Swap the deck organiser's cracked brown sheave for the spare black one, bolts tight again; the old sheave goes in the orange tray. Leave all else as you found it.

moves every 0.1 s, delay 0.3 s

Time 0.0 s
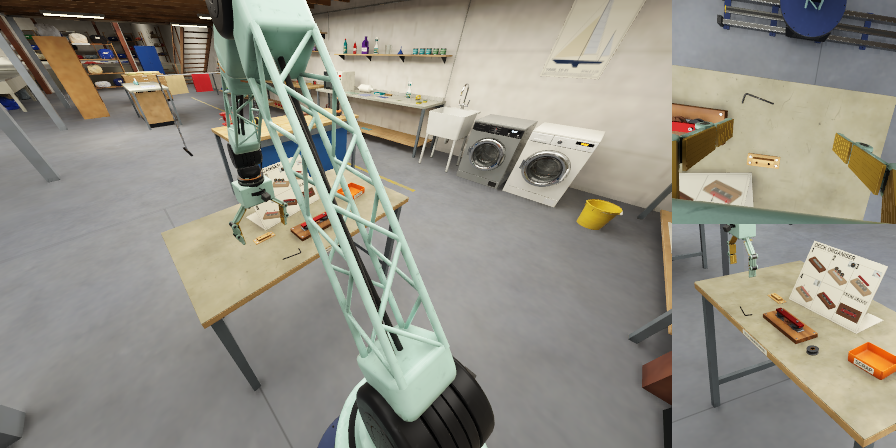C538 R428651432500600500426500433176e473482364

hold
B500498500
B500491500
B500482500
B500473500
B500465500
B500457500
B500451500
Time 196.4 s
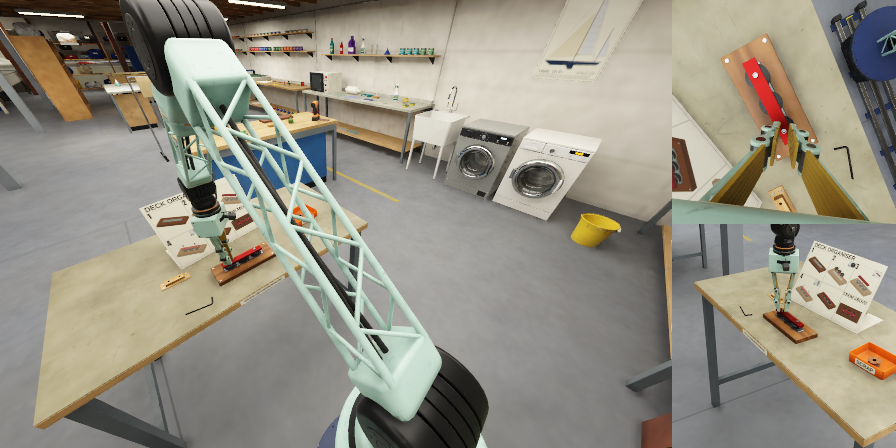C538 R388673416500600499521499402017e444499361

R500500500500461500500
R500500501500461500500
R500500500500461500500
R500500500500461500500
R500500499500461501500
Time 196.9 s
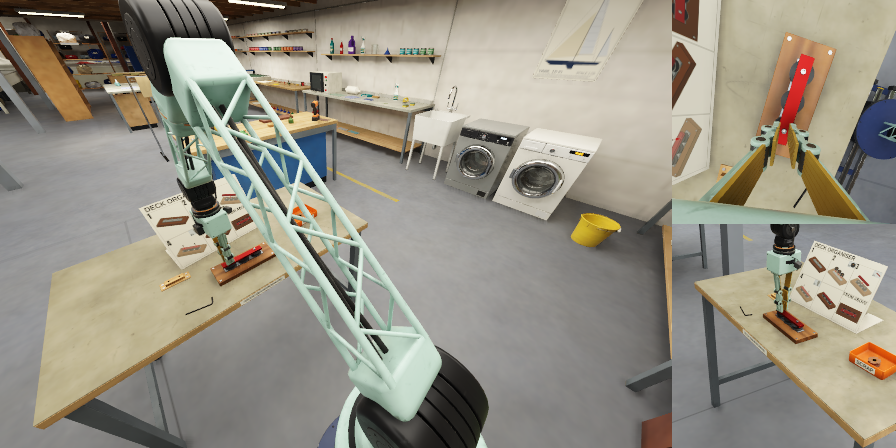C538 R388673416500600500583500444017e444499361

R500500500500461501500
R500500500500469500500
R500500500500481500500
R500500500500491500500
R500500500500497500500
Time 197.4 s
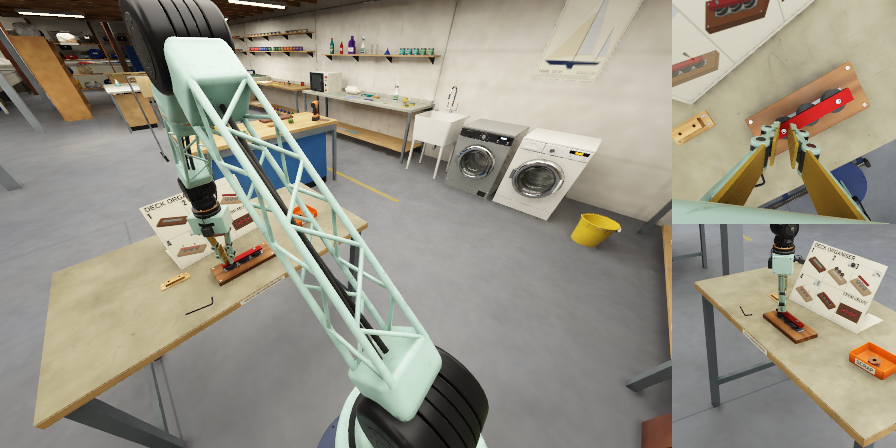C538 R388673416500600500599500515017e444499361

R500500500
R500500500500500500483
hold
hold
hold
hold
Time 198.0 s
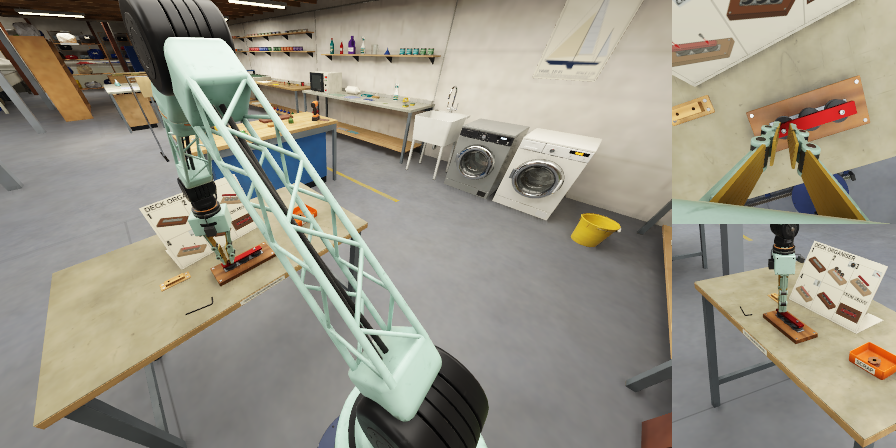C538 R388673416500600500596500528017e444499361

hold
hold
hold
R500500500500517500500
R500500500500534500500
R500500500500540500500
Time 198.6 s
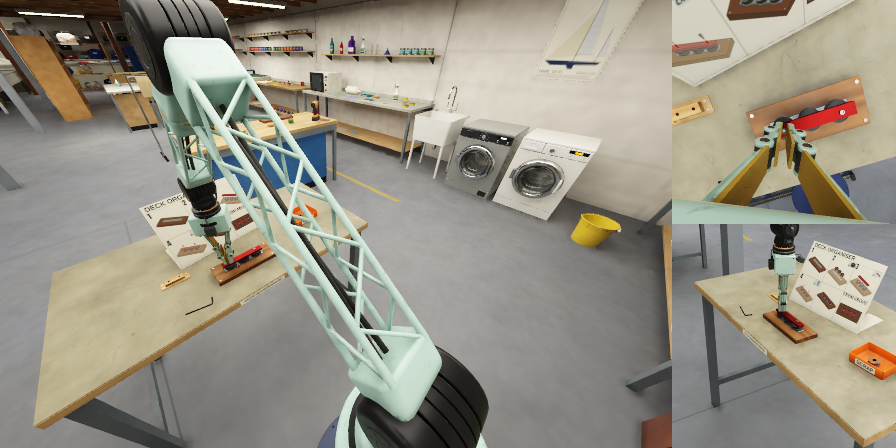C538 R388673416500600500596500527007e444499361

R500500500500539500500
R500500500500539500500
R500500500500539500500
R500500500499540500500
R500500500499540500500
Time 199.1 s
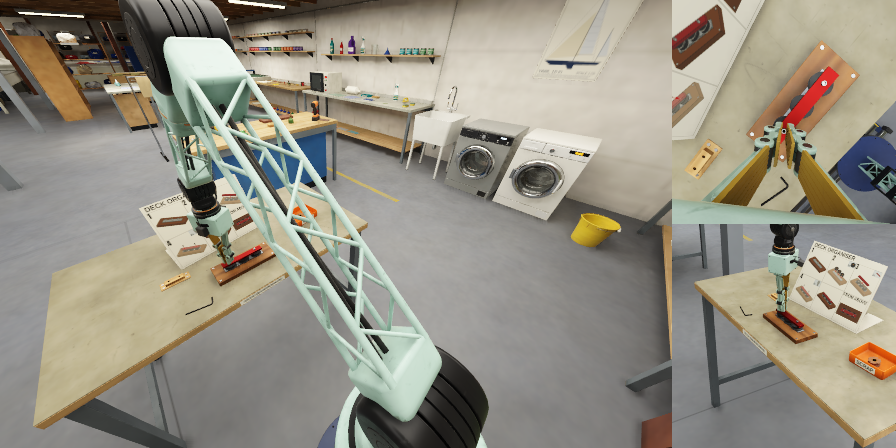C538 R388673416500600500594500465007e444499361

R500500500500539500500
R500500500501539500500
R500500500500539500500
R500500500499539500500
R500500500499540500500
